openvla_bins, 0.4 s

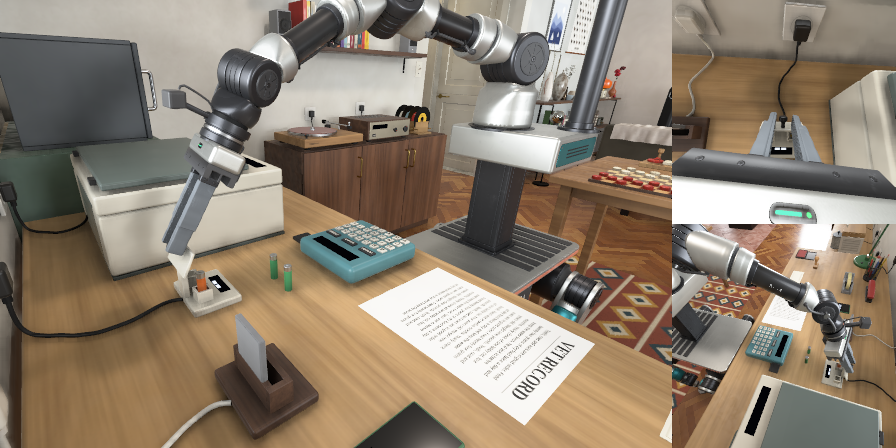R -250 27 556, -45 89 8, -53 -34 78, 28. Camera 358, 2 -92 -39

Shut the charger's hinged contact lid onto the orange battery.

137 139 140 128 128 128 55
